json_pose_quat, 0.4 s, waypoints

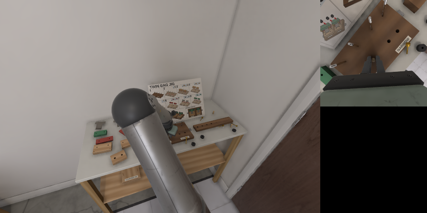R 530 -105 35, 24 -24 -94, -71 -70 0, 13. Base. Camera 16 123 676, 77 -25 -59, -31 -95 0
{"arm": {"position": [0.530, -0.105, 0.035], "rotation": [0.067, 0.908, -0.382, 0.160], "gripper": 0.013}, "base": [0.000, 0.000, 0.000]}

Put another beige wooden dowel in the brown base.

{"arm": {"position": [0.530, -0.105, 0.039], "rotation": [0.067, 0.909, -0.381, 0.156], "gripper": 0.020}, "base": [0.001, 0.000, 0.000]}
